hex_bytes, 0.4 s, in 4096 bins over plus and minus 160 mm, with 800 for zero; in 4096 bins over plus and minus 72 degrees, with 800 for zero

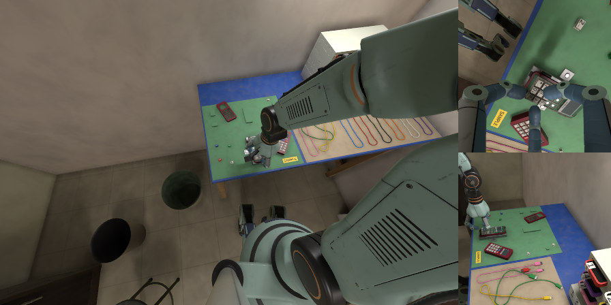R 128 573 240, 0 100 0, -19 0 98, 28, tips 0 -22 132, 19 11 132, -19 11 132. Base. Camera 619, 0 91 41, 100 0 0

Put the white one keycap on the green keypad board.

74C9A77907FF800851D5E80081C7EC7E97EB7FF8177EB7FE800800800
